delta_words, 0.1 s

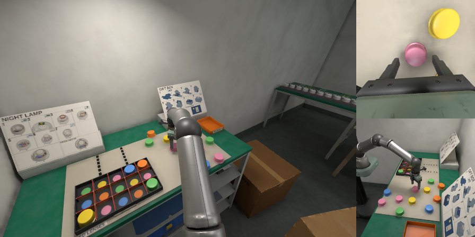R -30 644 752, 0 100 0, 24 0 97, 80. Base. Camera 708, 0 52 86, 100 0 0

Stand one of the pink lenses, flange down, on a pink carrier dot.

R down 14
